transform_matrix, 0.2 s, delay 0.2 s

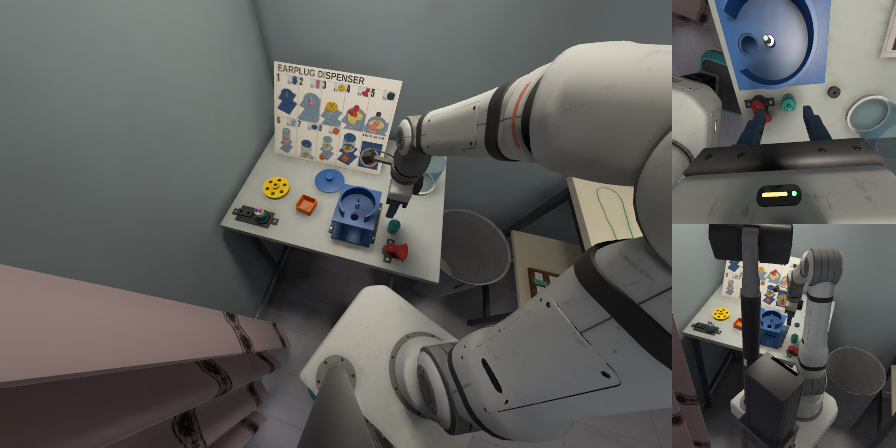R 328 284 149, 0 1 -100, 92 40 0, 54. Camera -26 191 656, 37 30 -88, 63 -78 0
matrix: -0.397 0.918 -0.003 0.328 0.918 0.397 0.006 0.284 0.006 0.000 -1.000 0.149; gripper: 0.054

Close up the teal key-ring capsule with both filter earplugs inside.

matrix: -0.397 0.918 0.002 0.346 0.918 0.397 0.000 0.258 0.000 0.002 -1.000 0.090
